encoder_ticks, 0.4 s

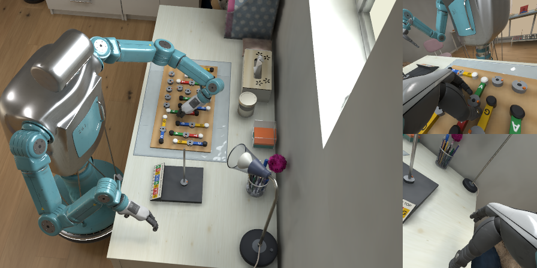R joints 29 27 -8 128 23 -103 22, 492 -263 118, 0 0 -100, 100 0 0, 96, tips 15 -12 123, 21 106 124, 4 106 125. L joints 66 47 -65 65 105 -105 -86, 422 334 25, -39 16 -91, 37 93 1, 22, tips 15 -21 125, 16 -72 125, 6 -43 75. Torso joints 237. Base. Camera 877 -816 1630, -17 54 -82, 94 34 3
2383,2352,1960,3501,2309,878,2301,96,15,-12,123,21,106,124,4,106,125,2804,2578,1308,2792,3240,851,1067,22,15,-21,125,16,-72,125,6,-43,75,237,0,0,2048

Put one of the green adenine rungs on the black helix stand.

2383,2352,1961,3501,2309,877,2301,96,15,-12,123,21,106,124,4,106,125,2805,2580,1310,2795,3243,849,1069,17,15,-26,125,16,-69,125,6,-43,75,237,0,0,2048
